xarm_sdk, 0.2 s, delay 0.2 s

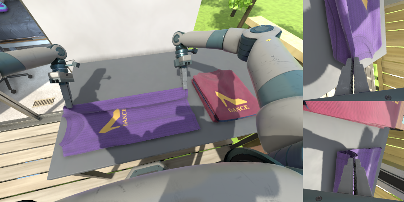R 536 -298 870, -71 1 -71, -71 1 71, 3. L 543 327 869, -71 0 -70, -70 0 71, 4. Base. Head -12 55. Camera 125 -15 1396, 56 -12 -82, -21 -98 0
right.set_servo_cartesian([536.3, -298.2, 869.6, 134.9, 0.3, -90.9])
right.set_gripper_position(23)
left.set_servo_cartesian([543.3, 327.0, 869.2, 134.6, 0.2, -89.9])
left.set_gripper_position(27)
base.move(0.0, 0.0, 0.0)
head.move(-12.1, 55.1)

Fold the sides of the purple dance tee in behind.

right.set_servo_cartesian([553.5, -298.7, 845.1, 135.0, 0.2, -90.9])
right.set_gripper_position(33)
left.set_servo_cartesian([560.9, 327.4, 844.5, 134.8, 0.3, -90.0])
left.set_gripper_position(39)
head.move(-12.2, 55.0)
